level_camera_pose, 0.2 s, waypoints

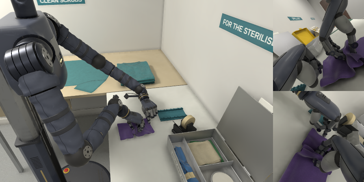R -17 746 738, -1 100 0, 96 1 26, 12, tips 16 36 123, 21 61 125, 4 64 124, -13 61 122, -28 62 109. L 68 732 770, 19 82 -54, -28 57 77, 0, tips 21 -44 80, 18 -45 123, 6 -44 74, -10 -40 66, -22 -39 60. Base. Camera 1611, -1 56 83, 100 1 0
R496686434499600500596501526012t500500500i500500500m500500500r500500500l500500500 L517683443519582446472557577000t500500500i500500500m500500500r500500500l500500500 B500500500

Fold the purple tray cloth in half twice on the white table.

R495687434498600500596502526012t499499501i500499501m500499500r500497500l501497500 Lt500499500i500498500
